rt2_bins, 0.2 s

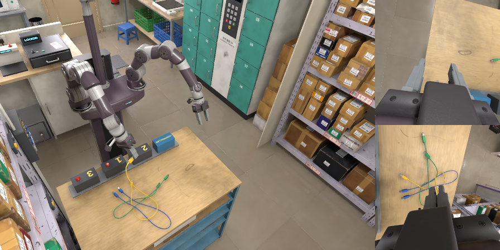R 549 -115 306, 39 23 -89, 84 31 45, 7. L 526 393 258, 49 -2 -87, -3 -100 1, 50. Base. Camera 1340 -459 1358, -54 47 -70, 62 78 5

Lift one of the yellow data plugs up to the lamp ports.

0 135 124 169 154 113 89 255 128 128 128 128 128 128 119 128 128 128
